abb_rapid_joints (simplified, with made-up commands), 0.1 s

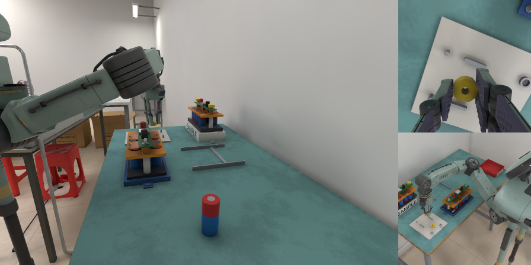R joints 24 112 -78 104 114 -96 -28, 613 247 81, 0 -1 -100, -93 -36 0, 25. Torso joints 517. Camera 550 -599 284, 29 91 -29, 96 -29 2
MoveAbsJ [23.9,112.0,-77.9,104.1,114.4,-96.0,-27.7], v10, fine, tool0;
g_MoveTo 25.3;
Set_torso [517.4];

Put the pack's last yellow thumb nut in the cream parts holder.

MoveAbsJ [21.2,109.9,-81.3,103.8,111.3,-93.6,-7.3], v300, fine, tool0;
g_MoveTo 20.5;
